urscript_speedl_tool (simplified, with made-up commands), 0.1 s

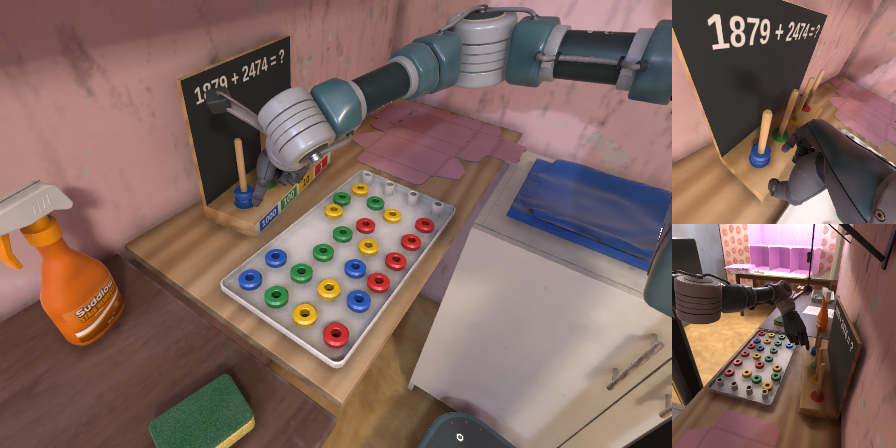R -103 376 521, -37 93 6, 16 0 99, 28, tips 15 17 124, 15 76 125, 6 44 74, -10 40 64, -21 39 59. Camera 457, 4 65 76, 100 -6 0

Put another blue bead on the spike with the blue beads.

speedl(in_tool([-0.116, -0.187, 0.020, -0.01, -0.01, -0.05]), a=5)
rq_move(181)
set_thumb([0.000, 0.000, 0.000])
set_index([0.000, 0.000, 0.000])
set_middle([0.000, 0.000, 0.000])
set_ring([0.000, 0.000, 0.000])
set_little([0.000, 0.000, 0.000])
